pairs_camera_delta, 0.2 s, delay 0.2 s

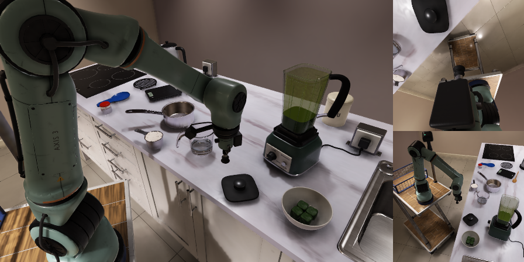R 81 84 677, 6 82 57, 29 54 -79, 40. Camera 711, -7 -81 -58

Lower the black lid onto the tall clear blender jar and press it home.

position x=+42 y=+9 z=+91 rotation rx=+0.2 ry=+0.2 rz=-0.3
